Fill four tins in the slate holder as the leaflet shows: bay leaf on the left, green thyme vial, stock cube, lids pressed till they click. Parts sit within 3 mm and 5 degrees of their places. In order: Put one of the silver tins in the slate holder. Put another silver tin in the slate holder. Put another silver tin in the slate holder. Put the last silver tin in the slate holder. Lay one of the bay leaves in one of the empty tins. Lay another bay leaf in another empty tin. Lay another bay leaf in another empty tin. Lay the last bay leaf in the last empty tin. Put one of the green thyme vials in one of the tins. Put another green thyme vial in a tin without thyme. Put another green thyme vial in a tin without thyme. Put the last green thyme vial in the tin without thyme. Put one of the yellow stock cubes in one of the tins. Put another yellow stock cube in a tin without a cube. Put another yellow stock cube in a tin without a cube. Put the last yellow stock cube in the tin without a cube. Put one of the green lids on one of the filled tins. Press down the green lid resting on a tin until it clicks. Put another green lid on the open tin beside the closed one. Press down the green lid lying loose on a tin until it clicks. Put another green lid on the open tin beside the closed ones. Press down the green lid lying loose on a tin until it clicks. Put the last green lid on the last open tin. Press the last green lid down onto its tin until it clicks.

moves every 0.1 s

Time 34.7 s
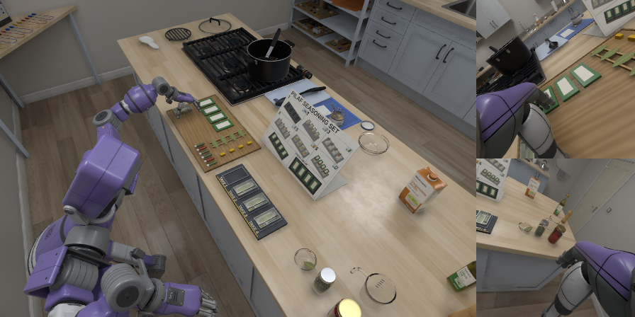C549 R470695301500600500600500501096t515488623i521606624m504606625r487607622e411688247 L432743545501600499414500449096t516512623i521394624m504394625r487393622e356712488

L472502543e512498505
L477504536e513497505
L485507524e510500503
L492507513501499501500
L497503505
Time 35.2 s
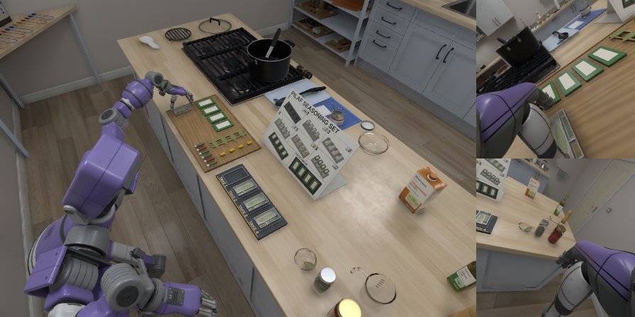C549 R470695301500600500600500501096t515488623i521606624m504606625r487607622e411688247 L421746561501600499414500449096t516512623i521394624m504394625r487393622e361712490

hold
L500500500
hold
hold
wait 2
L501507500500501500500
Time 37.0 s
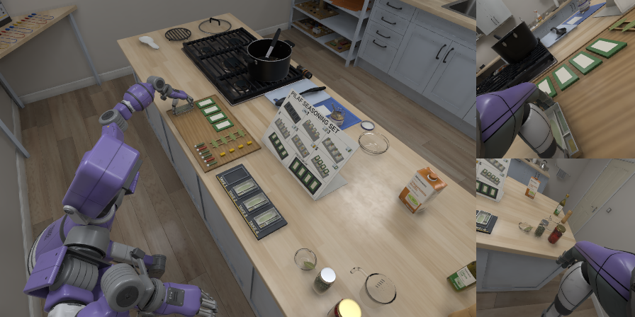C549 R470695301500600500600500501096t515488623i521606624m504606625r487607622e411688247 L421752562500600500414500450092t515505625i521398625m504398625r487398621e361713490

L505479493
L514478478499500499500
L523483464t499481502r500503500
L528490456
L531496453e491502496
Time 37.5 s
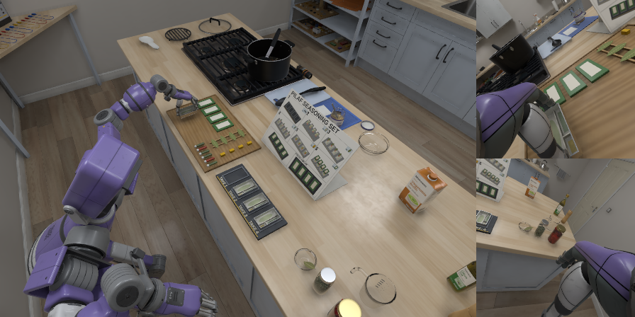C549 R470695301500600500600500501096t515488623i521606624m504606625r487607622e411688247 L432743546501600500414500449092t515505624i521398626m504399626r487399621e356711488

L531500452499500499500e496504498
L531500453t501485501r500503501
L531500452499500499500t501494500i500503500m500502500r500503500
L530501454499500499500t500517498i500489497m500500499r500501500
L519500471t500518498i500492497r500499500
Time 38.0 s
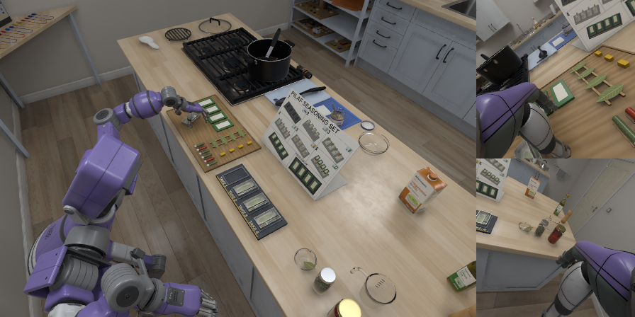C549 R470695301500600500600500501096t515488623i521606624m504606625r487607622e411688248 L448743522502600499414501449076t515495626i521404627m504403626r488403622e356711488

hold
L500500500
L500500500500500500500t500503500i500499500m500498500r500499500
L497500505500499500500t500507499i500496500m500493500r500493500
L492500514500497500500t500508498i500494499m500491500r500492500
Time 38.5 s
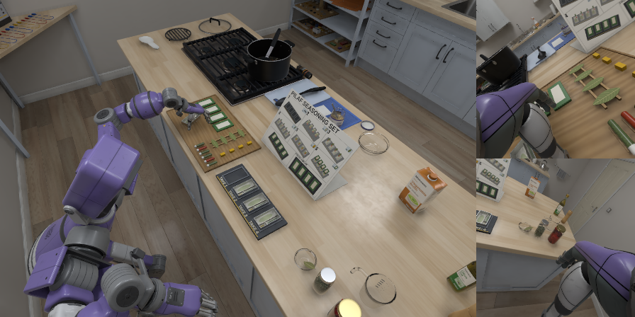C549 R470695301500600500600500501096t515488623i521606624m504606625r487607622e411688248 L448743522502600499415501448095t515508624i521399625m504398625r487397622e356710489

L488500521500492500500i500494499r500494499
L486500524500487501500
L486500526500485501500t500501500r500499500
L486501526501484501500
L486501526501484501500e501502501
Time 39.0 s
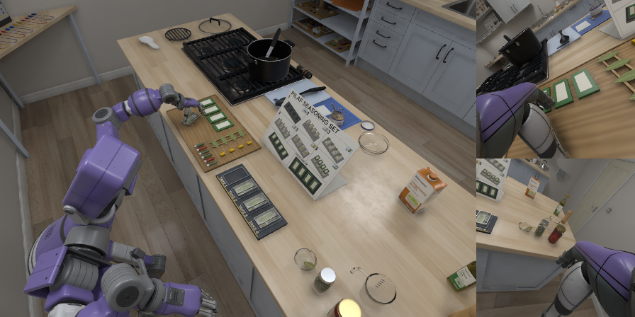C549 R470695301500600500600500501096t515488623i521606624m504606625r487607622e411688247 L441744534501600499428500431096t515512623i521394624m504394625r487393622e355709488

L486502526500484501500
L488505521500487501500
L492508514501492501500
L496506507
hold
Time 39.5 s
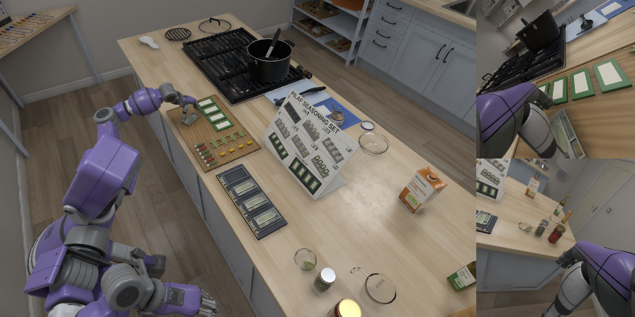C549 R470695301500600500600500501096t515488623i521606624m504606625r487607622e411688247 L436746543500600500442500418096t515512623i521394624m504394625r487393622e356709488

L499500501
hold
L500500500
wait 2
L500506500500499500500
L500512500
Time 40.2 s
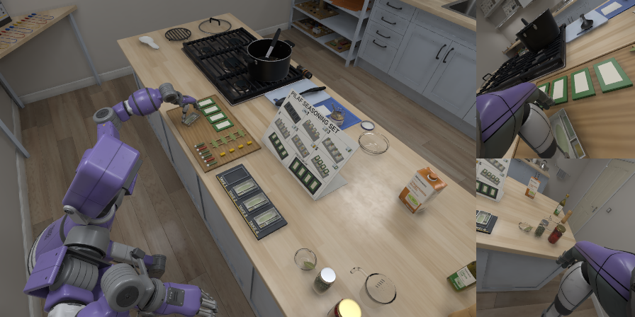C549 R470695301500600500600500501096t515488623i521606624m504606625r487607622e411688247 L436747543500600500443500418096t515512623i521394624m504394625r487393622e356709488

L500515500
L501513500t500494501i500504501m500502500r500502500
L500509500t500492501i500508501m500505500r500505500
L500505500t500493501m500505500
Lt500498501i500501500m500505500r500504500
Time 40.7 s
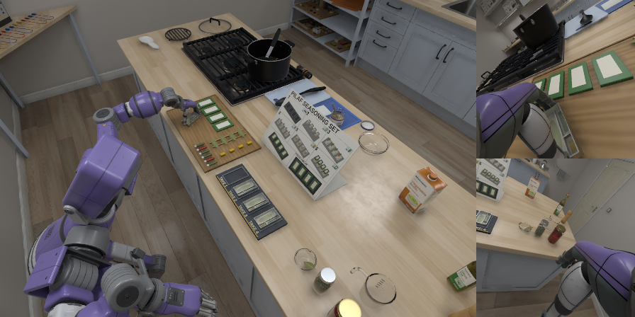C549 R470695301500600500600500501096t515488623i521606624m504606625r487607622e411688247 L436752544500600500443500418094t515507624i521399625m504398625r487398622e355710488

Lt500495501i500503501m500501500r500506500
Lt500487502i500508502m500502501r500506500
Lt500480502i499511502m500503501r500501500
Lt500477502i499513502m500505500r500502500
Lr500503501
Lt500479502i500513502
L500501500
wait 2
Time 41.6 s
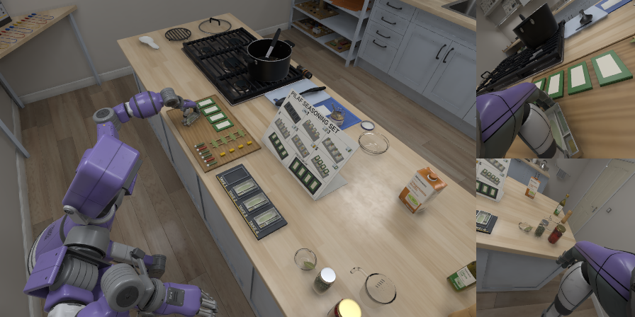C549 R470695301500600500600500501096t515488623i521606624m504606625r487607622e411688247 L436753543500600500443500418091t515506624i521400625m504399625r487400622e355710488

L502490497500501500500
L505479492500502500500
L514476478500503500500e505499502
L523482464500505499500e508501503
L530490454500506499500e508499503
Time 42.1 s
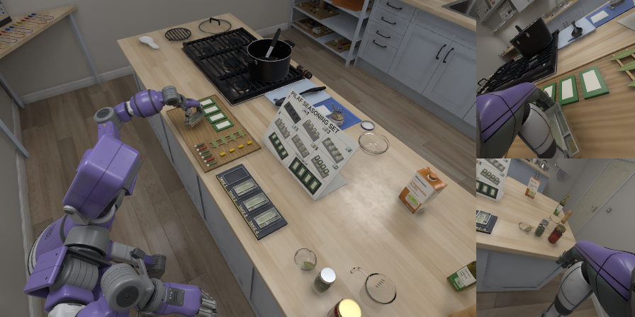C549 R470695301500600500600500501096t515488623i521606624m504606625r487607622e411688248 L441744535501600500439500421091t515506624i521400625m504399625r487400622e357709489

L531497451499506499500e511498504
L530500451499506499500e514498505
L530500453499506499500e516497505
L531500452499507499500e522498507
L531500451499507499500
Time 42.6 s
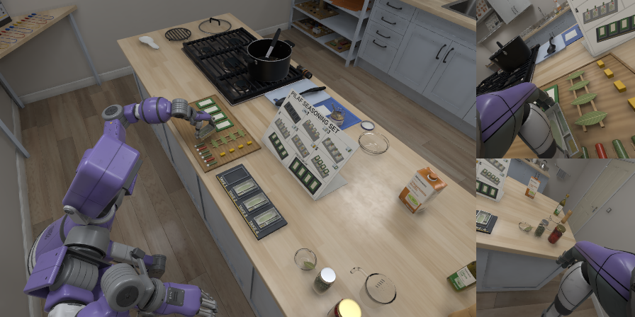C549 R470695301500600500600500501096t515488623i521606624m504606625r487607622e411688248 L458744509502600499431501428091t515506624i521400625m504399625r487400622e365708491

L531499452499506499500
L530500452499506499500
L531500451499506499500
L530500453499506499500t499479502
L531500451499507499500
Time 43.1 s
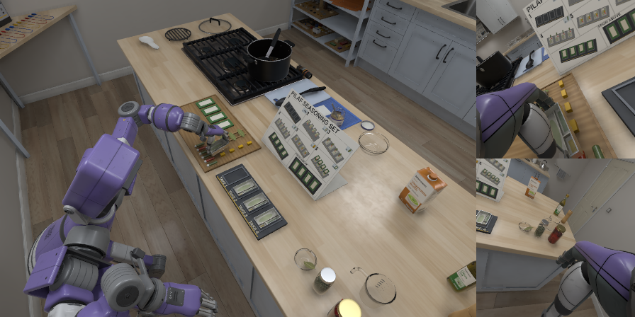C549 R470695301500600500600500501096t515488623i521606624m504606625r487607622e411688247 L476744481504600498422502437091t515506624i521400625m504399625r487400622e382705494

L531500451500507499500
L530500452500506499500
L529500452499506499500
L529501454499506498500e544496490
L528502457499506498500e541494488
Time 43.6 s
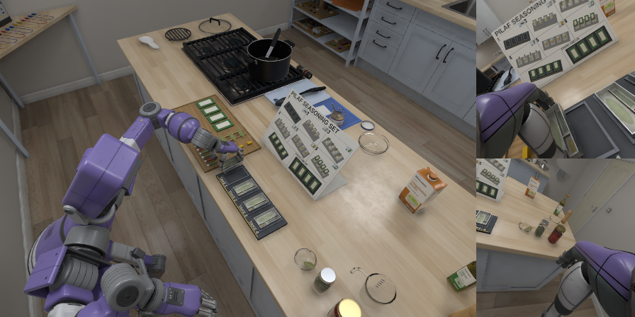C549 R470695301500600500600500501096t515488623i521606624m504606625r487607622e411687247 L492744456506600497416503446091t514506624i521400625m504399625r487400622e406704491

L520504468500504499500e529497490
L513507479500503500500
L506505491
hold
L500500500500500499500
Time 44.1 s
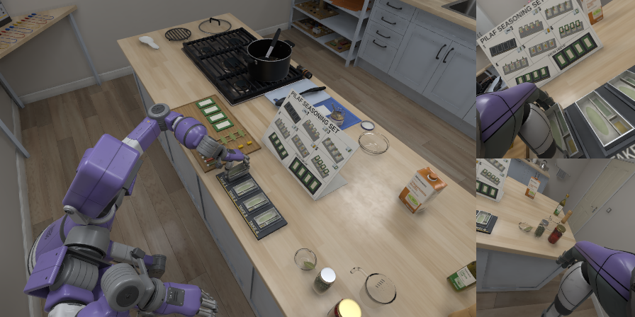C549 R470695301500600500600500501096t515488623i521606624m504606625r487607622e411688248 L497746449506600496414503449091t514506624i521400625m504399625r487400622e416703488

hold
hold
L498506500
L497511500500500501500
L498511500
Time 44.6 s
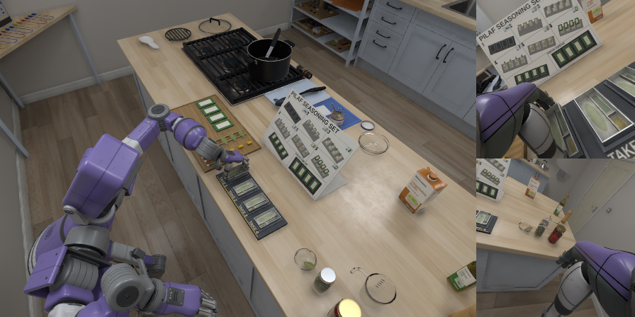C549 R470695301500600500600500501096t515488623i521606624m504606625r487607622e411688248 L497749449506600496414503449091t514506624i521400625m504399625r487400622e415704488

L499507500
L498504500
L496502501
L497502500502500503500
L500503499504500506500
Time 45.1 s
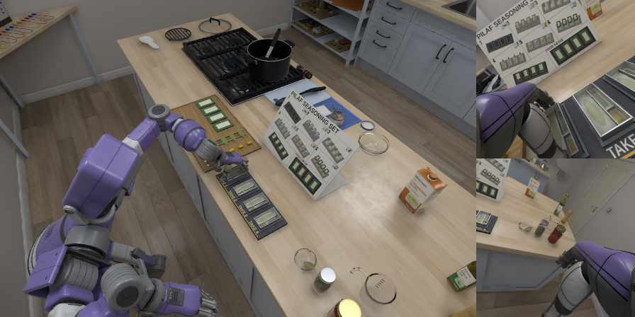C549 R470695301500600500600500501096t515488623i521606624m504606625r487607622e411688247 L496751449503600498414502449091t515505624i521399625m504399625r487399622e415704488

L502504499503500506500
L502502500t500485502i500510502m500504501r501503501
L501502500t500495501i500503501m500501500r500501500
Lt500501500i500499500m500499500r500499500
Li500499500m500498500r500498500
L500501500t500501500i500498500m500498500r500498500
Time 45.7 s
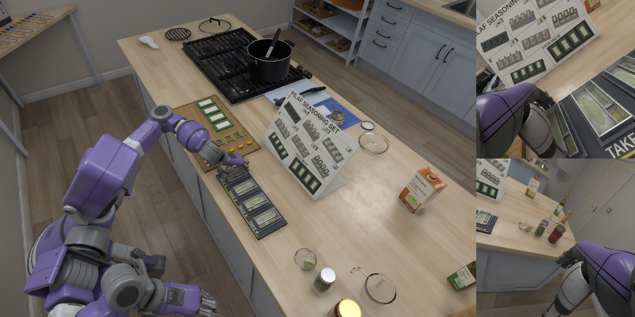C549 R470695301500600500600500501096t515488623i521606624m504606625r487607622e411688248 L496752449499600500414499449096t514508624i521397625m504397625r488398622e418704487

Lt500501500i500498500m500497500r500497500
Lt500505499i500496499m500496500r500496500
Lt501504499i500498499r500497500
Lm500499500
L500498500
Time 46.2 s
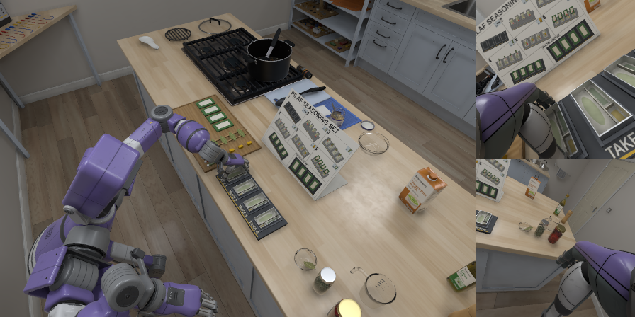C549 R470695301500600500600500501096t515488623i521606624m504606625r487607622e411688248 L496752449499600500414499449096t515512623i522394624m504393625r487393622e418704487

L500491500
L499484501
L497480506
L494481511
L493489513
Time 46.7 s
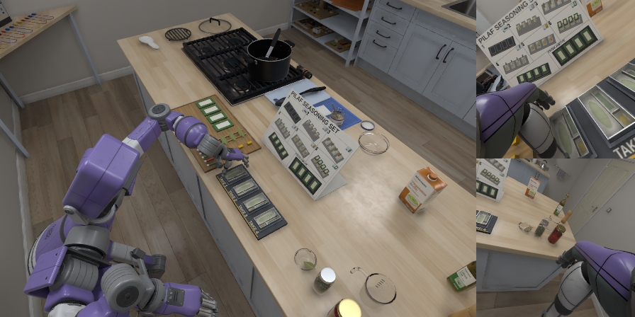C549 R470695301500600500600500501096t515488623i521606624m504606625r487607622e411688248 L495744451499600500414499449096t515512623i522394624m504393625r487393622e416703488

L494495511
L496499506
hold
hold
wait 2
Li499501500m500504500
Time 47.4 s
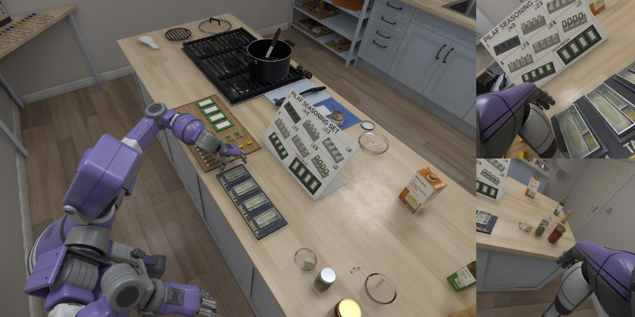C549 R470695301500600500600500501096t515488623i521606624m504606625r487607622e411688248 L493743454499600500414499449096t515512623i522394624m504393625r487393622e413703489

Li497501500m500524497r500516501
Li496500500m500551480r500544492
Li495500500m502554457r502561465
Lm502532458r503545448
Lm502510475
